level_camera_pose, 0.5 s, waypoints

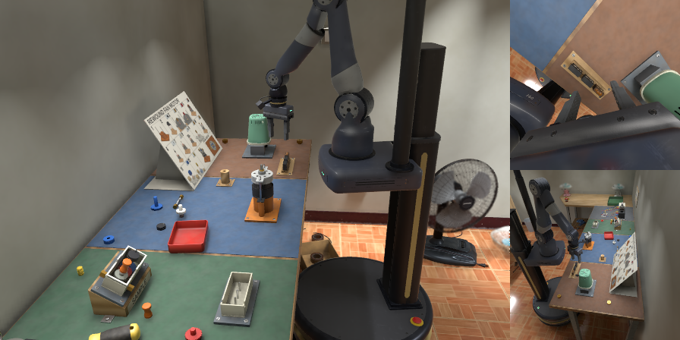R 68 537 1550, -1 100 -1, -80 0 60, 59. Base. Camera 668, -2 40 92, 100 5 0
R517634637499600499420500560059 B500500500

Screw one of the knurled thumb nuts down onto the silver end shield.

R535645684500600500411500546059
